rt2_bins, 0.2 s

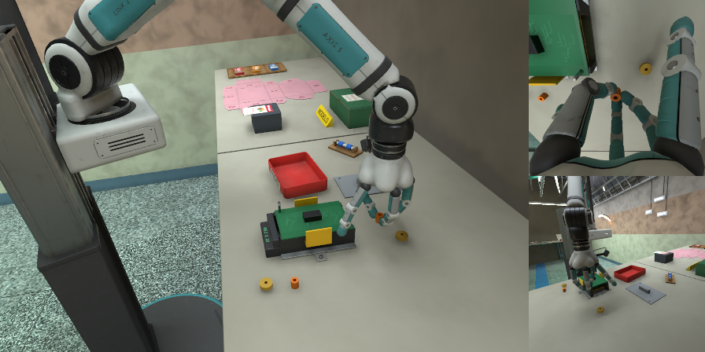R 506 -424 91, 0 0 -100, 27 -96 0, 10, tips 0 -13 145, 100 -33 140, 7 10 146, -8 11 146, -92 -30 144. Base. Camera 63 -825 555, 36 77 -52, 88 -47 -9

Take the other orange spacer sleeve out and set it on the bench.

0 131 125 106 129 127 113 255 128 128 128 128 128 128 128 128 128 128 128 128 129 128 128 128 128 128
